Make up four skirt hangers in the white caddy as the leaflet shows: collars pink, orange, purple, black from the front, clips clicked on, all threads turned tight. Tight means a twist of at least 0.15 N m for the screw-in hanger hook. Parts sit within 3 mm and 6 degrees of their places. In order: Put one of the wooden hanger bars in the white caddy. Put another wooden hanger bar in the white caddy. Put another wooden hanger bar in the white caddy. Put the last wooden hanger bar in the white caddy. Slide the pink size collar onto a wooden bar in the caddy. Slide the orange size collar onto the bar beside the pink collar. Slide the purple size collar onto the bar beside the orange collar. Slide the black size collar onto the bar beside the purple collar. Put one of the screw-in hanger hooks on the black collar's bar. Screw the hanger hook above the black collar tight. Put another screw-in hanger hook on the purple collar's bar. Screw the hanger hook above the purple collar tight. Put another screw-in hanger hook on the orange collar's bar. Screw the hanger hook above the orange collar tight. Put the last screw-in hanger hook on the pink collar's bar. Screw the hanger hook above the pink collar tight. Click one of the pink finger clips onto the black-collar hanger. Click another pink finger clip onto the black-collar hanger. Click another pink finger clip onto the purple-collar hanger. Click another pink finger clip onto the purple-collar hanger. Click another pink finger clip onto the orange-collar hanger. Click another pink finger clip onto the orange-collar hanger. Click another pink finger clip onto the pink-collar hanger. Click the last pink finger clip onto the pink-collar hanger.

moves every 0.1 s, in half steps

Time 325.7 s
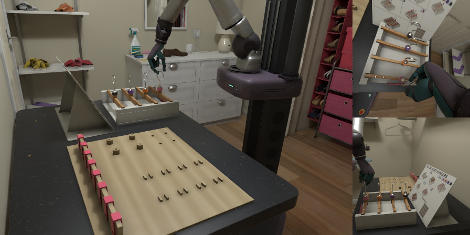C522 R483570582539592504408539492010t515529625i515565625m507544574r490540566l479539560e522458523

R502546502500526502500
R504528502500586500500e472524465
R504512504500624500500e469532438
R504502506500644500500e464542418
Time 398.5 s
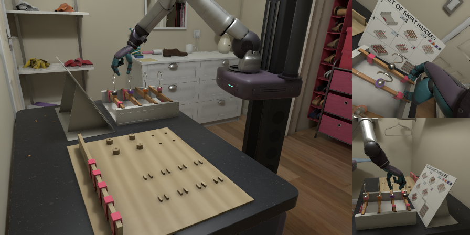C522 R435570577500600499410500457034t515522624i524571625m507570625r490542561l478540555e506475537

R505406374r500498504l501499504e557428413
R506436355r500499504l501500504e557438413
R508458345500498500500e558448415
R509480339r500500502e554458421
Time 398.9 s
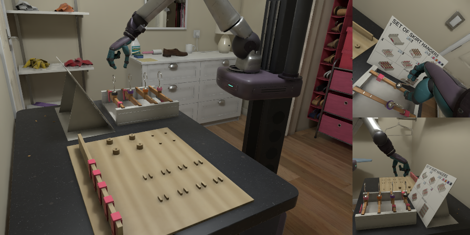C522 R436559552501600499410500456034t515522624i524571625m507571626r490540565l479539560e516463522

R509494337e550468427
R507506337500498500500e542478432
R507514337e537486436
R507522337e531494438
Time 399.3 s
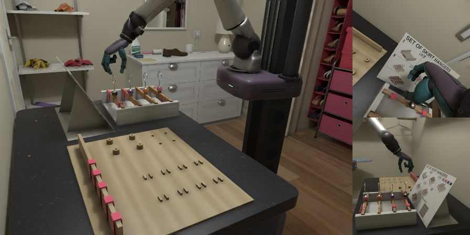C522 R437560525501600499410501456034t515522624i524571625m507571626r490540566l479539560e524458510

R507526339500498500500e527500438
R508530341e521506439
R508534341500498502500e515510437
R508536341500498502500e511516435
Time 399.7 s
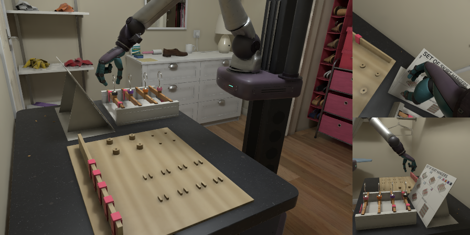C522 R438566498501600499411500455034t515522624i524571625m507571626r490540566l479539560e528459500

R508538341e508524433
R508538341500498500500e508530429
R508540343500498500500e508538423
R508542345e508544419
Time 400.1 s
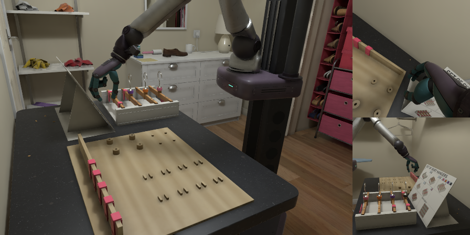C522 R439572471501600500411501454034t515522624i524571625m507571626r490540566l479539560e530463488

R508542345500498502500e511554413
R508542343e515562409
R508544345500498502500e521572405
R508546345e523584403
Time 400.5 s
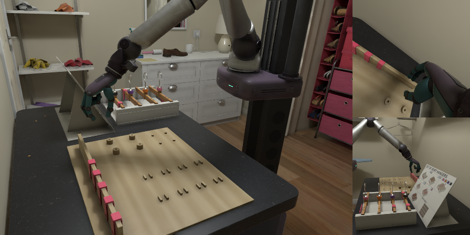C522 R441580444501600500412501453034t515522624i524571625m507571626r490540566l479539560e532473473

R508548347e525594405
R506550357e525598413
R505552372e520600425
R505552404e511586445
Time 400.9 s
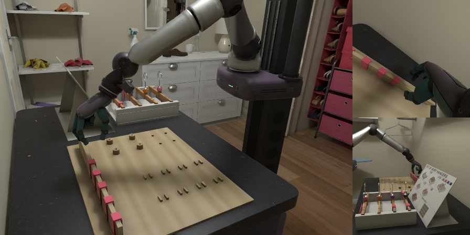C522 R441589420501600501412501453034t515522624i524571625m507571626r490540566l479539560e537489457

R505550436e502566466
R502534470498498502500e499540482
Re498520492
hold
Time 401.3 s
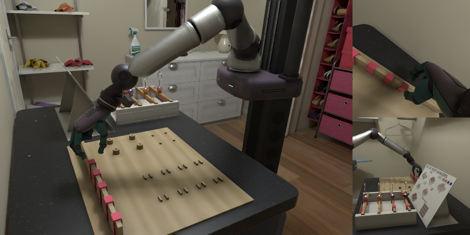C522 R442595414500600500412500452034t515522624i524571625m507571626r490540566l479539560e537498453

R502498502
hold
R502498502
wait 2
R500498506
hold
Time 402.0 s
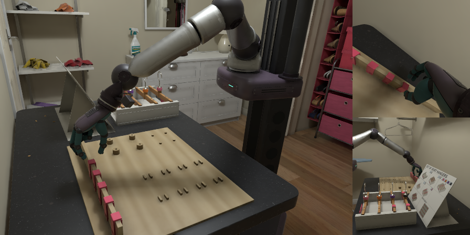C522 R442595414500600500412500452034t515522624i524571625m507571626r490540566l479539560e537498453

hold
hold
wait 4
R500518502500502500500
R498536502
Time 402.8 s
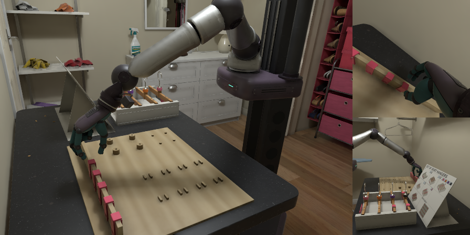C522 R442596414500600500412500452034t515522624i524571625m507571626r490540566l479539560e537498453

R498550502
R498546502
R500532502
hold
